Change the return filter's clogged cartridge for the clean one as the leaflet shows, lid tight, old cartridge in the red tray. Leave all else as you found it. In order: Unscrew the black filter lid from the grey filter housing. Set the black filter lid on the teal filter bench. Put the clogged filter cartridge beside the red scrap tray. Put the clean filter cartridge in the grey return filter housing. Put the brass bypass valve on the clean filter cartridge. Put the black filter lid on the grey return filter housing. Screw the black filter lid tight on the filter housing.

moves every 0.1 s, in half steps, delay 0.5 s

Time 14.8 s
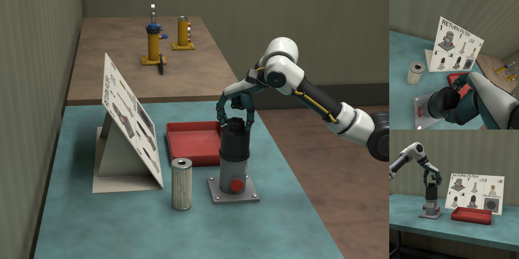C526 R530646560500600498426501568056t515511625i524582625m506582625r490540566l479539560e616639530

R504494499502548499500i500488500m500488500
R506494498502520499500t500510500i500494500m500495500
Rt500503499m500498499
Rt501518496i498492498m500492497r500500498l500501498
R503496497t503530491i498485496m499485495r500500497l501500497
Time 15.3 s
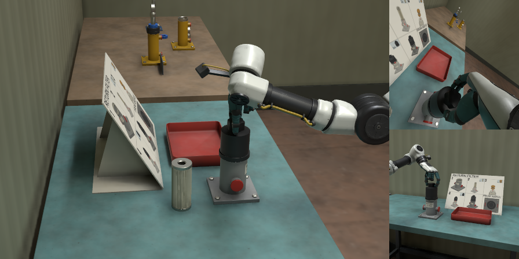C526 R530647560500600499514501599052t515513625i524580626m506580625r490540566l479539560e604624521

Rt503535488i497482495m499482494r500500497l501500497
R503496497500492500500r500500497l501501497
R503496497500470500500t503535488i498480495m500481494r500500497l501500498
R503496497498442501500r500500497l500500498
R501496498498410501500t502532489i498481495m500482494r500500497l500500498
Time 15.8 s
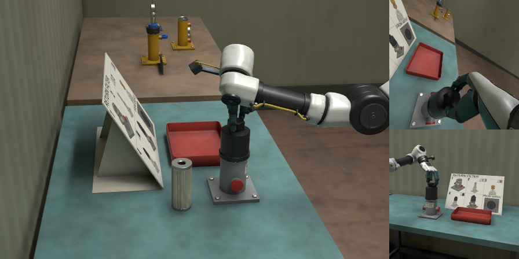C526 R530646560500600500528500596039t515520625i524573626m507574625r490540565l479539558e600618521

R501496498500388500500t501530491i497483496m499484495l500500498
R501496498500376500500t501528492i497484496m499485495r500501498l500501498
R501496498500374500500t501527492i498485496m500486495
R501496498500374500500t501526493r499501498l500501499
R501496498501374502500t501525493i499486497m501487496r499501499l500501499
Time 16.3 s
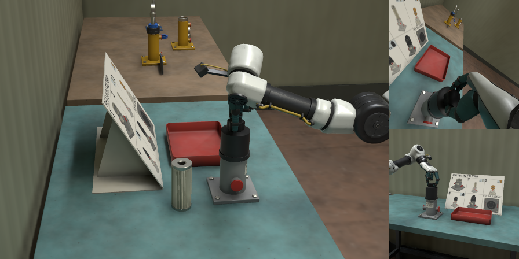C526 R530646560500600500503500600037t516521625i525573626m506574626r490540560l479539554e603623521

R501496498500376500500t501526493
R501496498500376500500r500502499l500501499
R501496498500374500500t501528492i498486497
R501496498498374501500
R502496499498376499500
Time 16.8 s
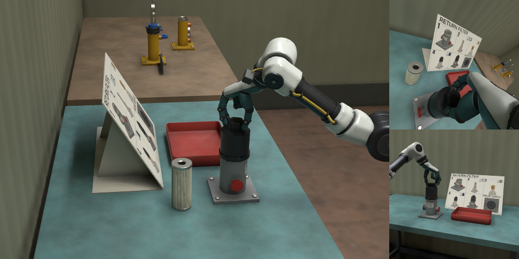C526 R530646560501600500416501555038t515520625i524572625m506573625r490541557l479541552e615639529

R502496499498380499500
R499496498498388499500
R499496498498400499500
R499496498498414499500
R499496498498426501500
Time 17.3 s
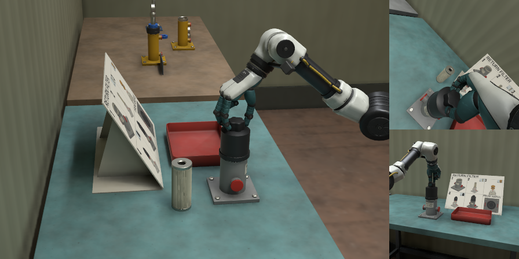C526 R530646560500600501410501457038t515520625i524572625m507573625r490543556l478542551e619636551

R501496498500448500500t499514497i499493498m500494498
R501496498500474500500t499500500i500499500m500499500
R501496498499496498500t499498500i500502500m500502500
R503496497499512498500t499496500i500504500m500504500
R504496499502530499500t498491500i499510500m500510500r500499502l500499501
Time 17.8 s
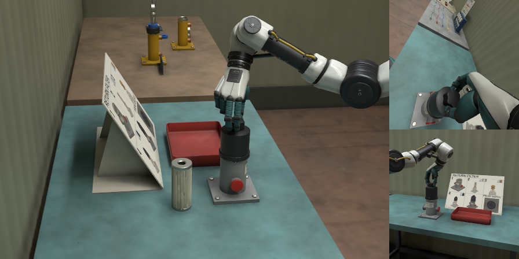C526 R530646560500600500467500406038t517520625i525572626m507572625r490543556l478542551e606616554

R506496498502550499500t497492500i499508500m500507500r500500504l501497503
R506496498500570500500t498497500r500499503l500499504
R505496496500588500500i499500500r500498506l500499503
R503496497500604500500r500498505l500501504
R503496495500614500500t500501500m499500500r500499505l501499504
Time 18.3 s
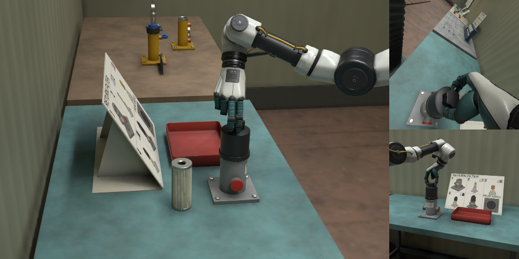C526 R530646560500600500484500401045t518515625i525576626m507576625r490543556l478542551e601607552

R501496496498620501500r500500502l501499504
R501496496499624502500r500500502
R501496496501624502500r500500501
R501496496502624499500
R501496498501626498500
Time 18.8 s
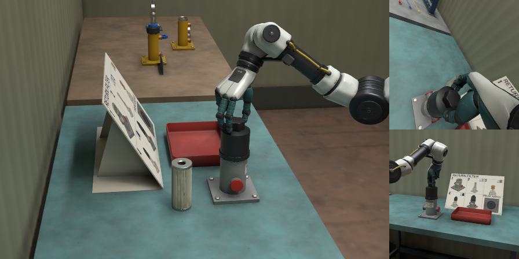C526 R530646560500600501432501426056t515511625i524582626m507582625r490540563l478540556e614627556

R501496498501624498500
R501498498502626499500
R501496498502624499500
R501496496501624498500
R501494496501620498500
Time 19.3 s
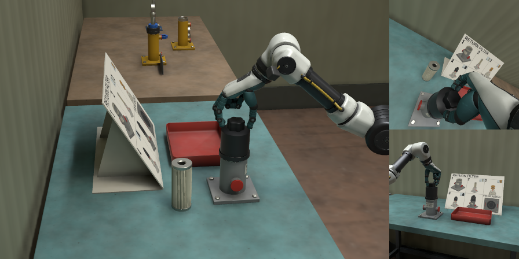C526 R530646560500600499404500529056t515511625i523582626m506582625r490540566l479539560e619640540

R501494496501614498500i500499500m500499500
R504494499503590497500t500511500i500488500m500488500
R504494499501556498500
R504496499500524500500t500511500i500493500m500493500
Rt500502499i500497499m500498499
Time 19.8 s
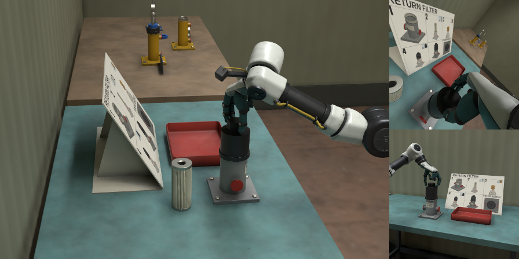C526 R530646560499600499475501597056t515511625i523582626m506582625r490540566l479539560e610633523

Rt501516496i499491498m500492497r500500498l500501498
Rt503529491i498485496m500485494r500500497l501500497
Rt503534489i498482495m499483494r500500497l501500497
R503494497500494500500t503535489i498480495m499480494r500500497l501500497
R503494497500474500500t503534489r500500497
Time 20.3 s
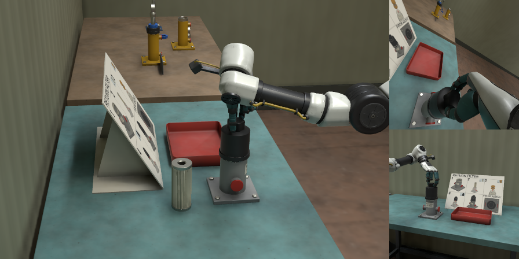C526 R530646560500600500528500596041t515518625i524573626m506574626r490540566l479539560e600618522

R503494497500448500500r500500497l500500498
R503496495500416500500t502533489i497482495m500482494r500500497l500500498
R503496495500392500500t502531490i498483495m500484494l500500498
R503496497500378500500t501528492i498484496m500485495r500501497l500501498
R503496497500374500500t501527492
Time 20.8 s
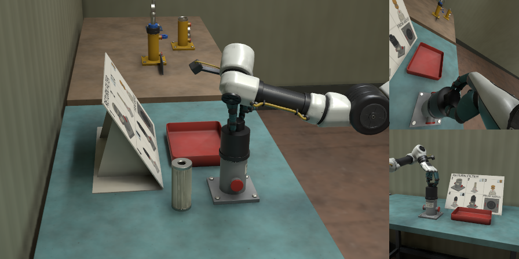C526 R530646560500600500525500597037t516520624i524572625m506573625r490540562l479539556e600618522

R501496498501374502500t500526493i498485496m500486495l500501499
R501496498501372502500t500525493r499501499l500501499
R501496498500372500500i498486497m500487496
R501496498500372500500t500525494r500501499l500501499
R501496498498372501500t500526493r500502499
